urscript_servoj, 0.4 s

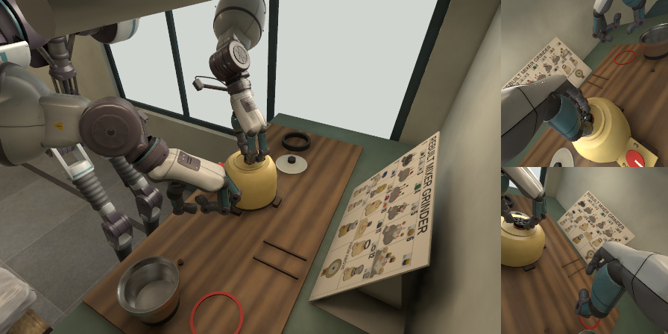R joints 124 54 -119 104 79 -38 26, 744 -214 196, 0 0 -100, 86 51 0, 22, tips 24 29 133, 25 88 135, 9 54 93. L joints 125 36 -124 112 58 -43 67, 694 44 168, 0 2 -100, -90 44 1, 23, tips 23 -35 153, 34 -78 155, 9 -79 154. Torso joints 518. Base. Camera 1026 -507 629, -40 67 -62, 87 50 -2
servoj([2.1561, 0.9371, -2.0763, 1.8205, 1.3832, -0.6577, 0.4591]) # right
rq_move(208) # right
set_thumb([0.024, 0.029, 0.133]) # right
set_index([0.025, 0.088, 0.135]) # right
set_middle([0.009, 0.054, 0.093]) # right
servoj([2.1899, 0.6322, -2.1622, 1.9553, 1.0074, -0.7513, 1.1770]) # left
rq_move(205) # left
set_thumb([0.023, -0.035, 0.153]) # left
set_index([0.034, -0.078, 0.155]) # left
set_middle([0.009, -0.079, 0.154]) # left
set_torso([0.518])
set_base([0.000, 0.000, 0.0000])

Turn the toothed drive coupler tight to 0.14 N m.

servoj([2.1549, 0.9355, -2.0765, 1.8182, 1.3841, -0.6577, 0.4584]) # right
rq_move(209) # right
servoj([2.1494, 0.6783, -2.1316, 1.8483, 1.4945, -0.5271, 0.2982]) # left
rq_move(237) # left
set_thumb([0.021, -0.047, 0.150]) # left
set_index([0.033, -0.074, 0.153]) # left
set_middle([0.009, -0.076, 0.153]) # left
